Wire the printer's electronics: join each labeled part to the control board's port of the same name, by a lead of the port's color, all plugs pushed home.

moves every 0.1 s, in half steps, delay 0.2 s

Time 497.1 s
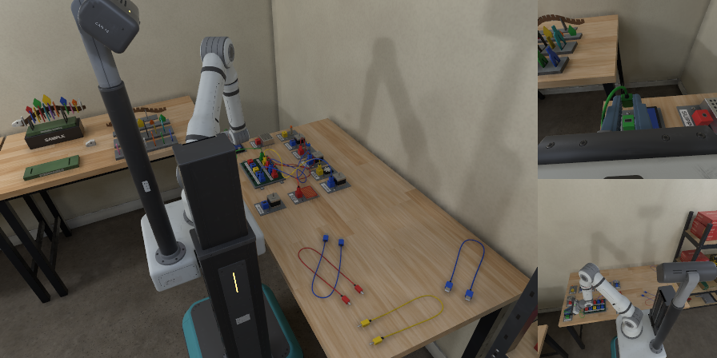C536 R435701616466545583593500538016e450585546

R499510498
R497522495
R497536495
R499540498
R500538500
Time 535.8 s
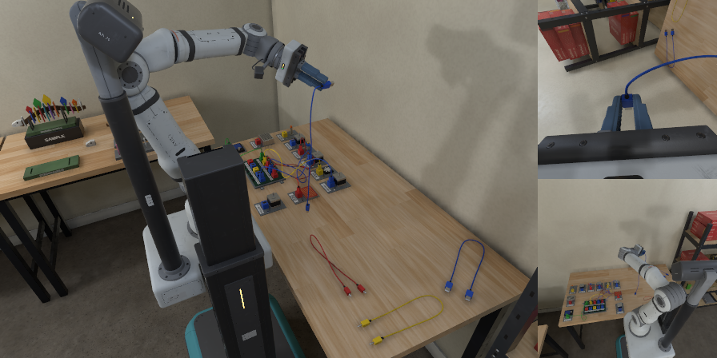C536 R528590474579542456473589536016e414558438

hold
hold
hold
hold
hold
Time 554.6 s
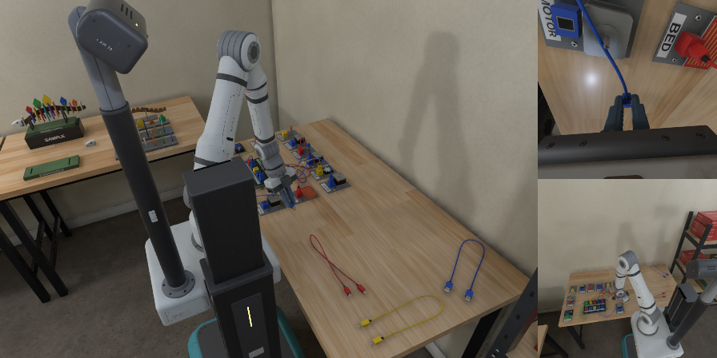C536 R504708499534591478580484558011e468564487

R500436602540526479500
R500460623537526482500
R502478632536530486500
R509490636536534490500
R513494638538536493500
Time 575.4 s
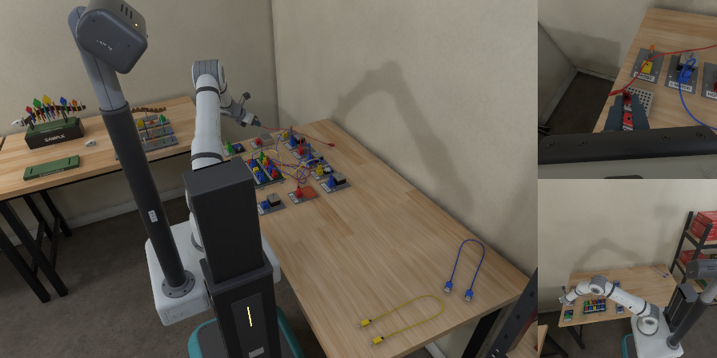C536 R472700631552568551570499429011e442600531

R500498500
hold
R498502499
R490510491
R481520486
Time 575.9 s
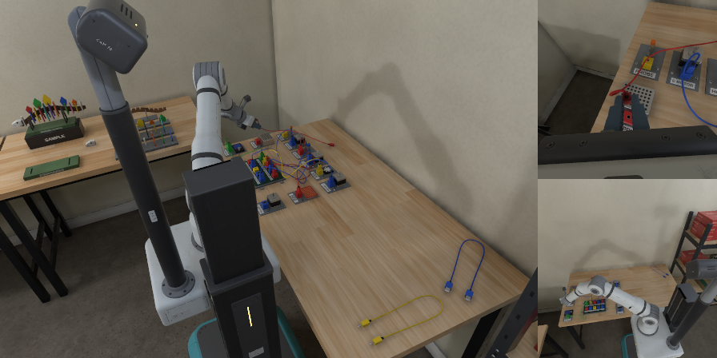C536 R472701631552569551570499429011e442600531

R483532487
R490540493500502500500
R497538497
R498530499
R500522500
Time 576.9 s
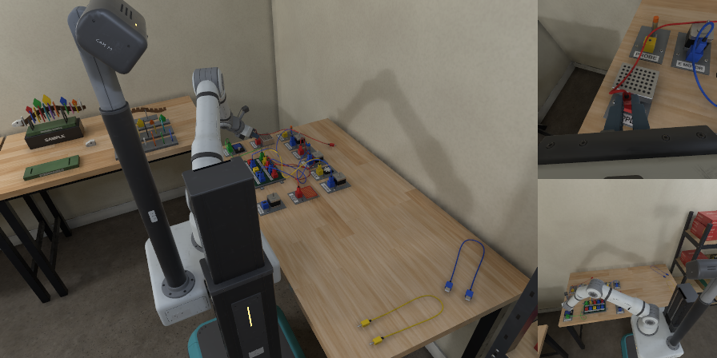C536 R468713629552569551570499428011e440606535

hold
hold
R502512501
R502518501
R502522501
R502524501
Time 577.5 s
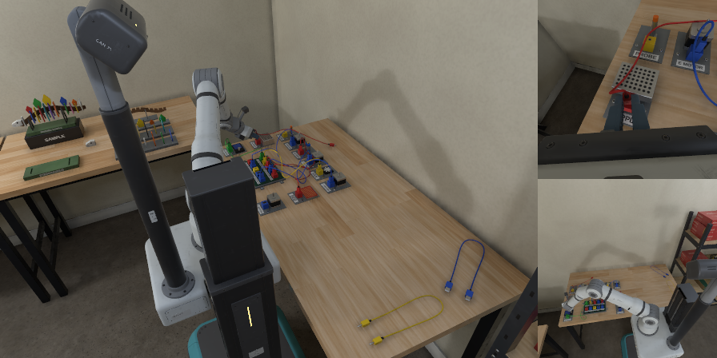C536 R468713629553568551570499428011e440607535

R502520501
hold
hold
R502510501
R502502501498498501510
R502500501498500501509
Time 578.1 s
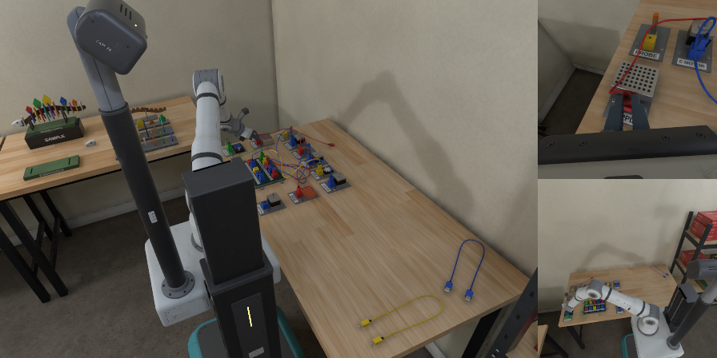C536 R468714629553568551570500428011e440607536

hold
R500500500500500500500
R500496500
R498480499
R498462499500500500507
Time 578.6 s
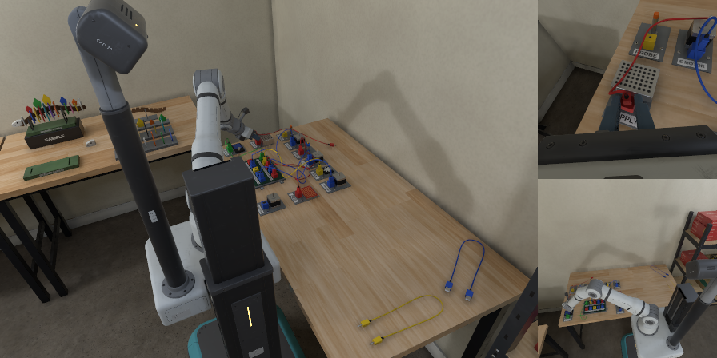C536 R469715629552569551570499429020e440607535

R497442497497496495500
R496432493493490489500
R498432480484484483500
R502440467477480478500
R522452456472480477500
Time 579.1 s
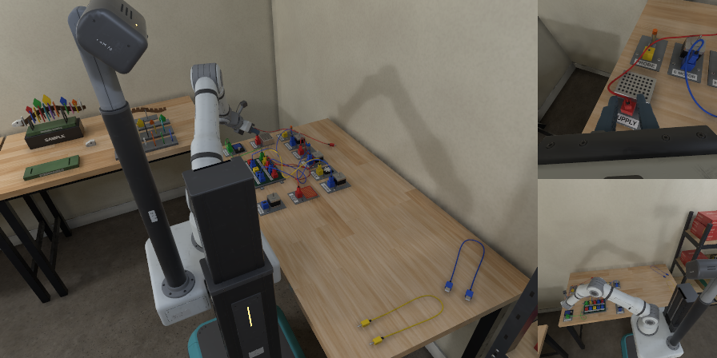C536 R468704628553568551572495431027e439600532

R551462449466482473500
R583470446459482469500
R606476447452482467500
R619486446445482469500
R623492445442482472500
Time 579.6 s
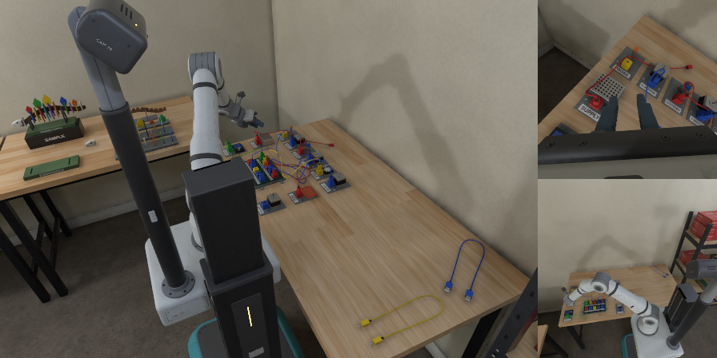C536 R480692616562568540577457453027e445589524

R624496444440482478500
R624496444439482481500
R624498444438484485500
R622500443436484489500
R620498442437482493500
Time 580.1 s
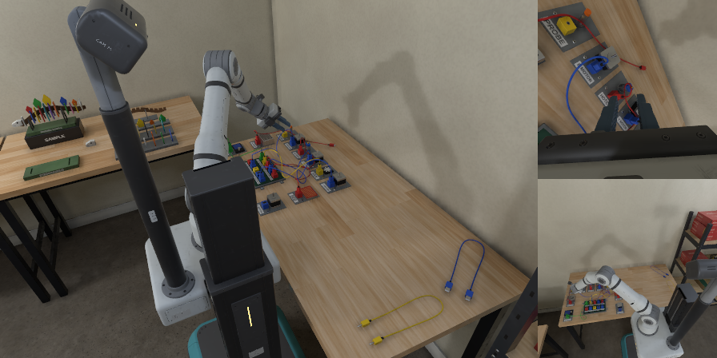C536 R512690601572568515569428497027e458590523

R620492442440482498500
R619486444443484503500
R619484446443484508500
R617480446446482513500
R615480445450482514500
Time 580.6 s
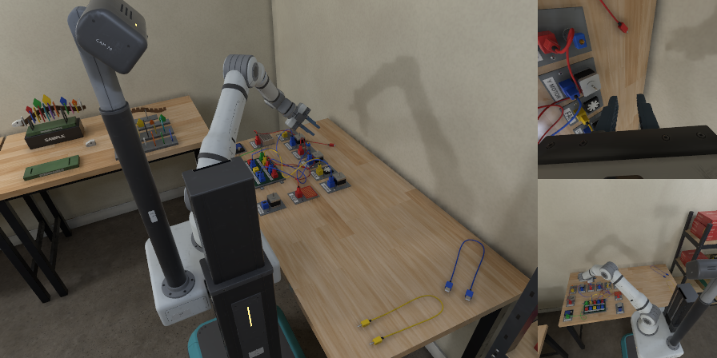C536 R543688586573568488565438544027e474595523

R607480451456484516500
R597482456461484517500
R582484464468486515500
R568486468475488513500
R553490476482490511500
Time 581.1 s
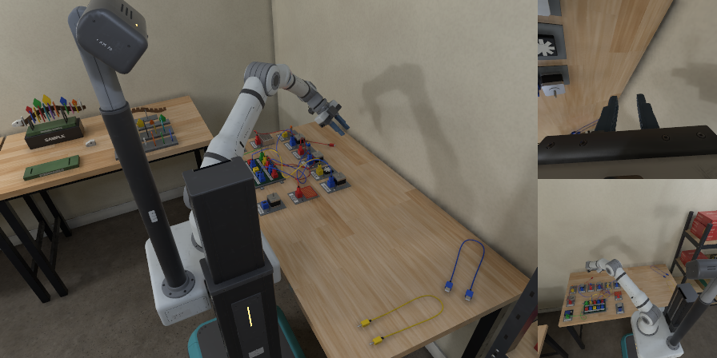C536 R570683574566569470563471572027e489602520

R541492481487492509500
R522496490493496504500
hold
hold
hold
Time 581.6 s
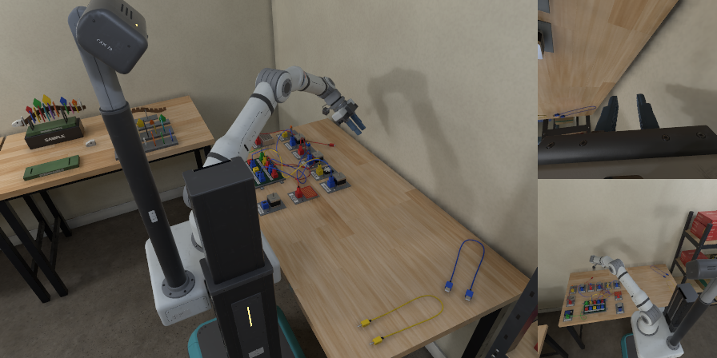C536 R581681569562570466560486579027e495606519

hold
B505500500
B514500500
B524500500
B532500500
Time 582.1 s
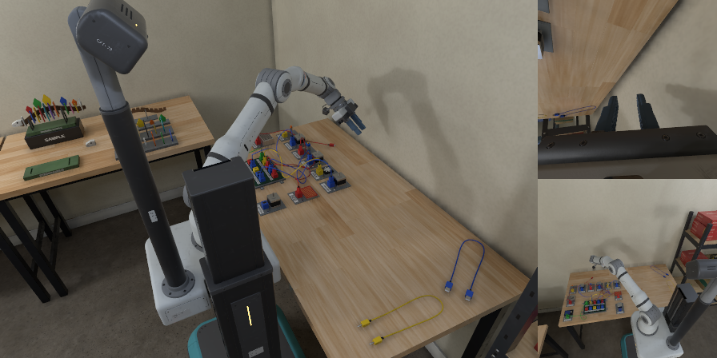C536 R580681571562570466560485579027e493606521

B539500500
B545500500
B548500500
B549500500
B547500500
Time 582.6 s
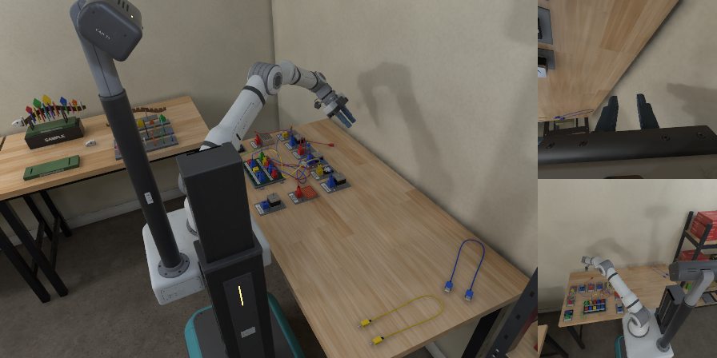C536 R572681590562570466560486579027e486606540

B543500500
B536500500
B528500500
B518500500
B508500500
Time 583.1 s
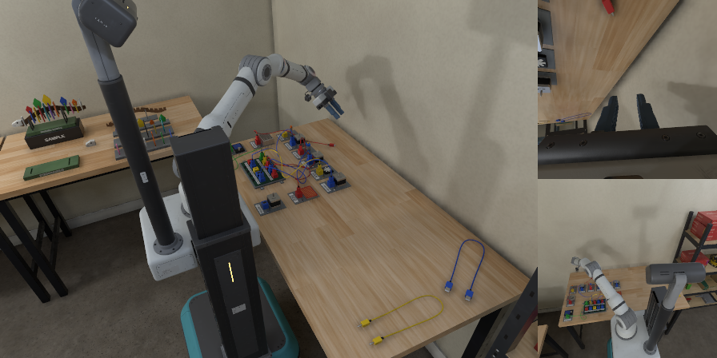C536 R564681609562570465560486579027e478606559

hold
hold
hold
hold
hold
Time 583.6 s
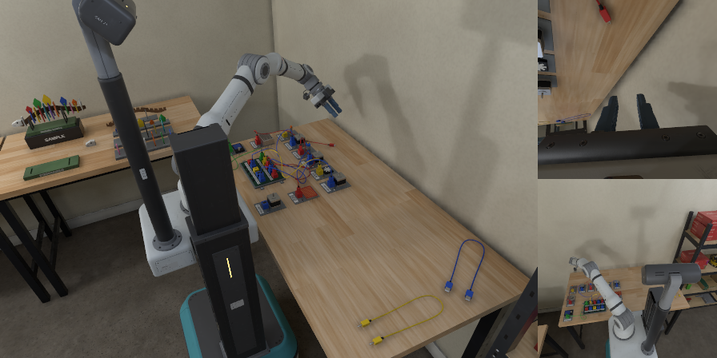C536 R563681611562570466560486579027e477606561

R500484500502500501500
R500474500503500503500
R498494499502498507500
R498532499500496513500
R498572501501496519500
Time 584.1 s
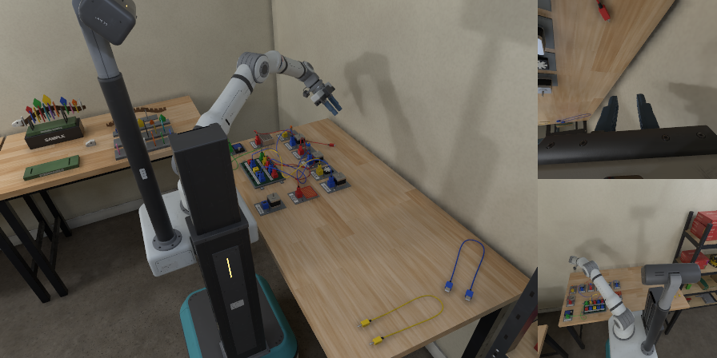C536 R563679610561572467560486579027e477604559

R496590501501496523500
R496598499501496523500
R496594499502496521500
R496582501501496517500
R496566501502496513500
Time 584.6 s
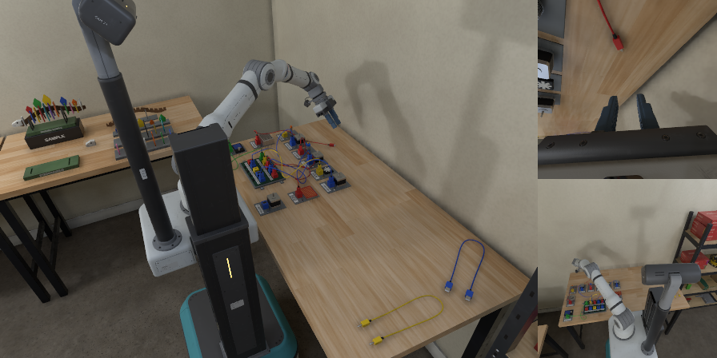C536 R562701610548582469559496581027e483614562

R498550501503498509500
R500536500502500507500
R500518500
hold
R500498500
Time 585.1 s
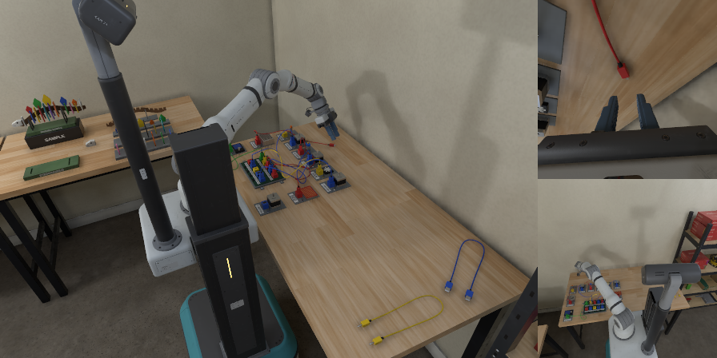C536 R562713611541586471558500582027e486622563

hold
R498500501500498500500
R488506505500488500500
R479512508500478500500
R474518509500474500500
R476520510500474500500
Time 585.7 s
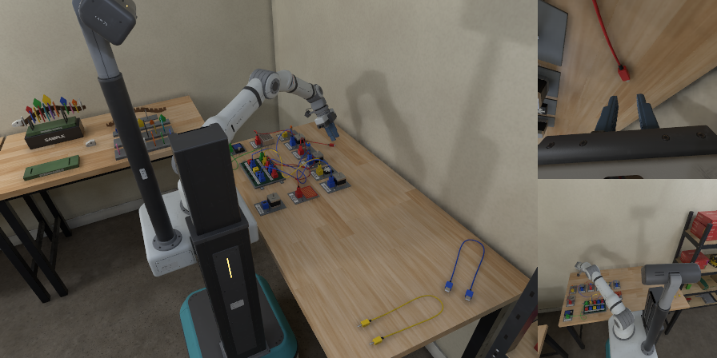C536 R560714611543586473553500585027e484619563

R483526509500476500500
R492530506500480500500
R499528502500488500500
R502520499
R502510499
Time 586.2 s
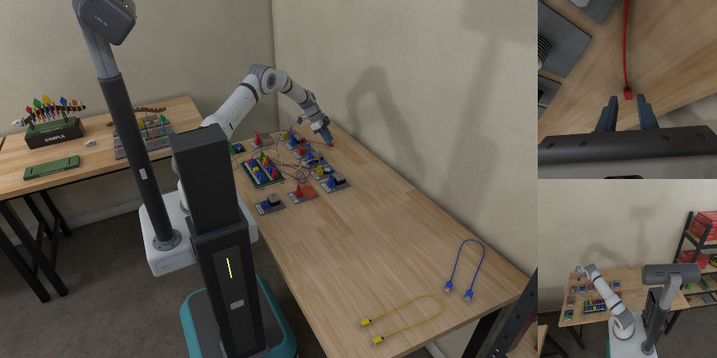C536 R556720613547586482534500594027e482617563

hold
R500500500
R500500500500500500473
hold
hold
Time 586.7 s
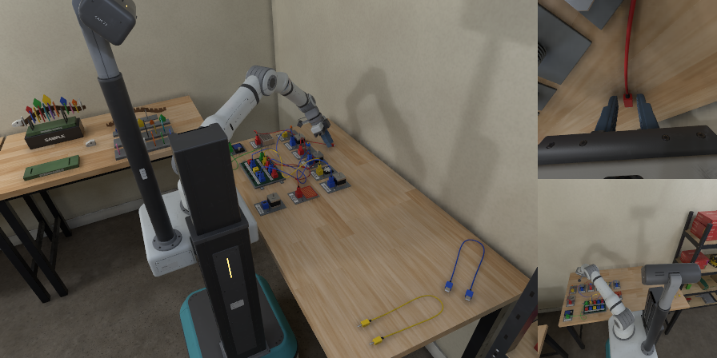C536 R557722613548586483534500594027e483618563

hold
hold
hold
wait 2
R500482500502502501500
R500462500504506499500
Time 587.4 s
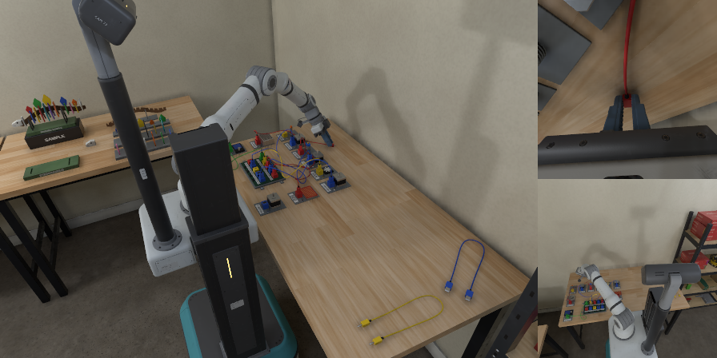C536 R557722613548586483534500594012e483618563

R498444499512522493500
R496438499522542488500
R492436498527552485500
R489436495528554483500
R476438491528554483500
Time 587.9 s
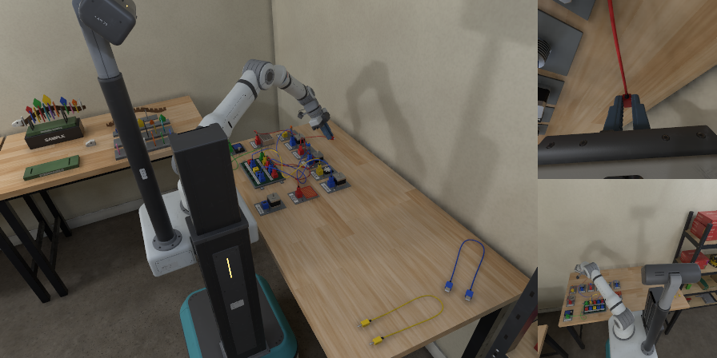C536 R556709613549585483556484582012e480609561

R460444486527554485500
R445454481527556487500
R436464478525556487500
R428474476524556484500
R426478475524556484500
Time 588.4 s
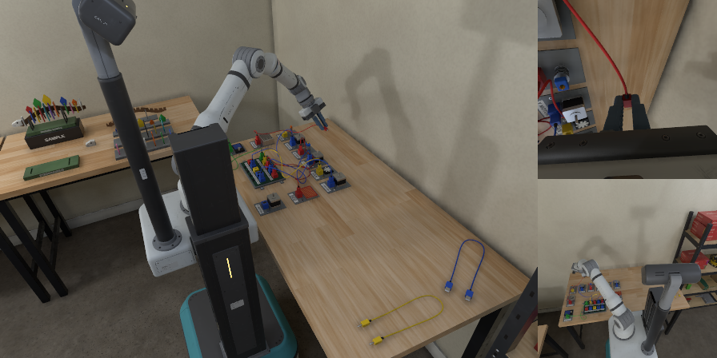C536 R545696609551583479582459540012e472596557

R425482473524556482500
R425486473524556482500
R420490474525554480500
R420494474523554478500
R419498471524552476500
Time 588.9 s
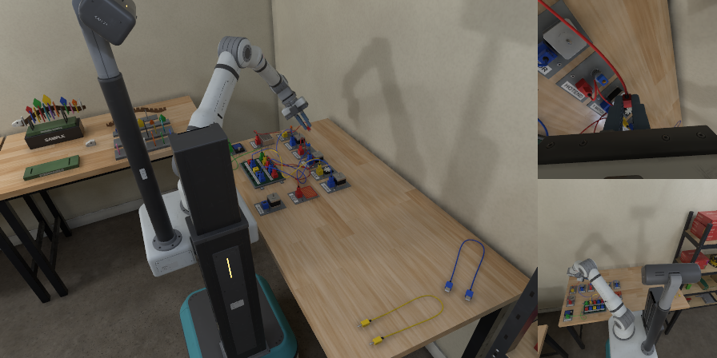C536 R525692603553580471581442488012e461587555

R419500471525552474500
R418500473525550472500
R420498474526548470500
R420496474528546469500
R419494471531544468500
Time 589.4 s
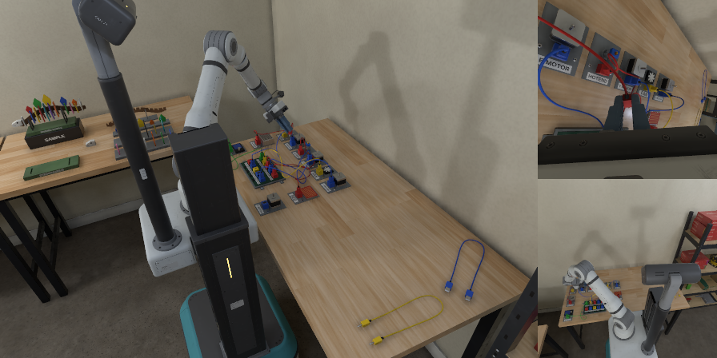C536 R504691596557574465550434444012e449582555

R418492473533542466500
R418492473534540464500
R420492476536536463500
R420492476538534464500
R420494476540532464500
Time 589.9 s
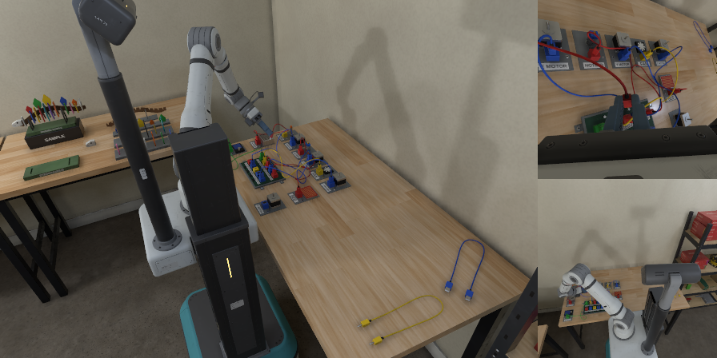C536 R485690589565567464510445417012e439578554

R422496476540528464500
R429510479538524465500
R441526480535524467500
R464542487532524470500
R483548493527522475500
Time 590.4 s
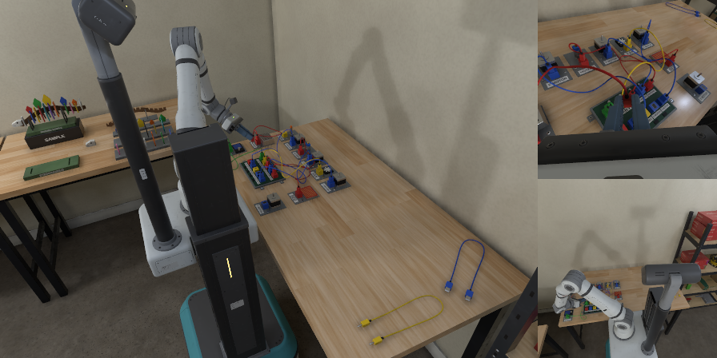C536 R464691583577555468473483405012e422579556

R496546499517516484500
R500536500
R500520500502502499500
hold
hold
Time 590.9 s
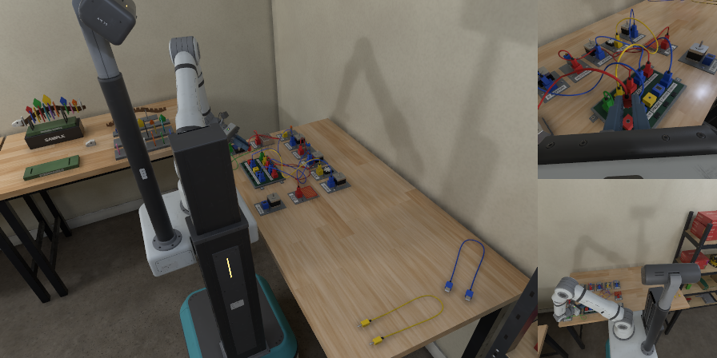C536 R462701583580549466461500408012e418588564

hold
R497508503
R496520507
R496532507
R499540504
R500538500
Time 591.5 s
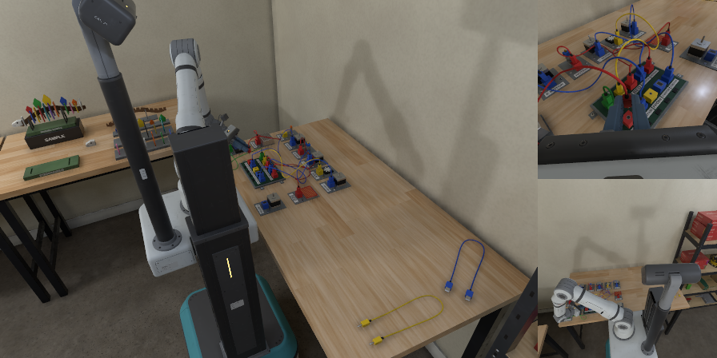C536 R461704584580549466461500408012e418591566

R500530500
R500520500
R500516500
R500512500
R500512500
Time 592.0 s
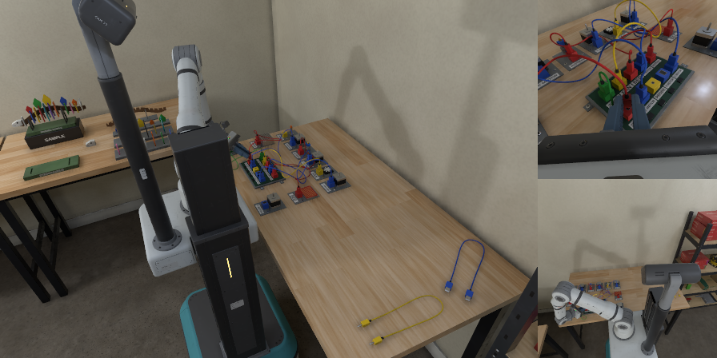C536 R461712584580549466461500408012e417597571

R502512499499500502500
R502508499
hold
hold
R502512499
R502518499
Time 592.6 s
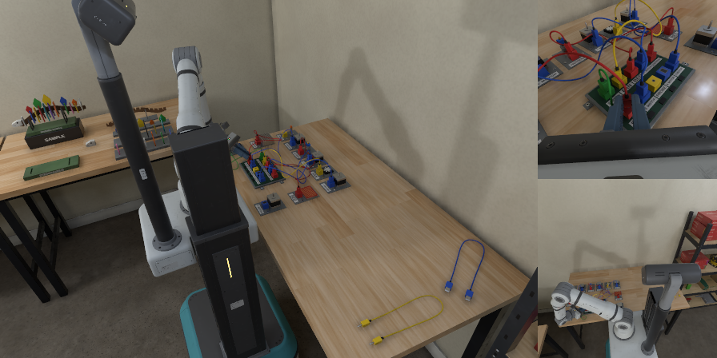C536 R461712584581548466461500408012e417598571

R502524499
R502524499
R502522499
hold
hold
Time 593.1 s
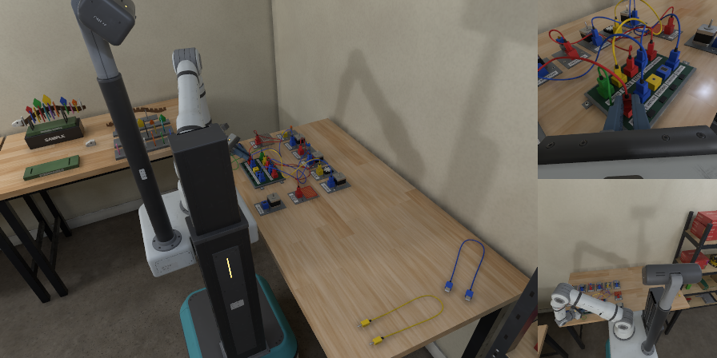C536 R461714584582547466461500408012e417600573

R502512499
R502504499502500507510
R502502499500500506509
R501502498501500504500
hold
R498496499
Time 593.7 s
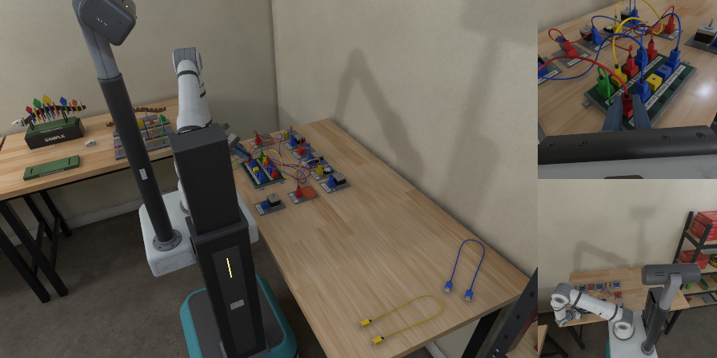C536 R461714584581548466461500408021e417599572

R490482505
R479466513500498500506
R471446520505488504500
R471434527508474507500
R481430521512464510500
